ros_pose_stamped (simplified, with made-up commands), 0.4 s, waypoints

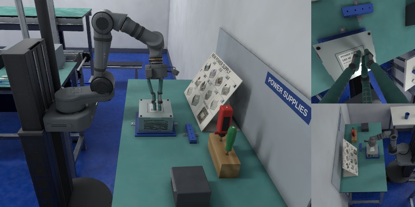R 473 -64 114, 6 -35 -94, 48 -82 33, 14. Base. Camera 401 -1066 688, 5 87 -48, 100 -4 3
pose: {position: {x: 0.4727, y: -0.0640, z: 0.1144}, orientation: {x: 0.953, y: 0.247, z: -0.017, w: 0.177}}
gripper: {position: 0.0140}
base: {forward: 0.0000, left: 0.0000, turn_left: 0.000}

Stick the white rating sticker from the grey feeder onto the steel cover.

pose: {position: {x: 0.4731, y: -0.0653, z: 0.1237}, orientation: {x: 0.952, y: 0.246, z: -0.018, w: 0.181}}
